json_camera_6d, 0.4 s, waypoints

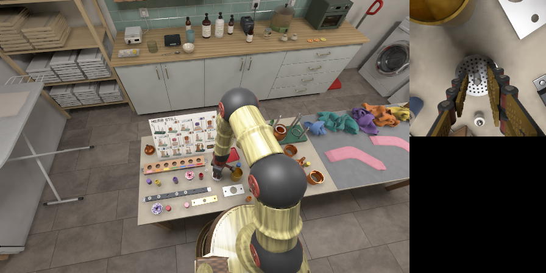R 84 240 1109, 0 54 84, -38 78 -50, 28. Base. Camera 1894, 0 -54 -84
{"arm": {"position": [0.084, 0.240, 1.109], "rotation": [0.926, 0.317, -0.205, -0.377, 0.780, -0.500], "gripper": 0.028}, "base": [0.000, 0.000, 0.000]}

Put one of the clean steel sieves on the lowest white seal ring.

{"arm": {"position": [0.084, 0.239, 1.109], "rotation": [0.926, 0.316, -0.206, -0.377, 0.780, -0.500], "gripper": 0.000}, "base": [0.000, 0.000, 0.000]}
